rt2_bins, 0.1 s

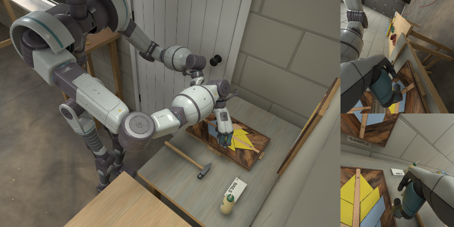R 718 25 951, -1 -4 -100, 58 -81 3, 14, tips 24 34 133, 26 83 135, 8 54 93. L 566 172 950, 59 -9 -80, 6 100 -7, 9, tips 24 -37 134, 26 -79 136, 9 -54 93. Base. Camera 787 -750 1897, -27 63 -73, 90 43 3

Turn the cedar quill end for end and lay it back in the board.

0 128 134 127 129 127 114 227 128 128 128 128 128 128 128 128 128 129 128 125 130 142 126 236 128 128 128 128 128 128 128 128 128 128 128 128
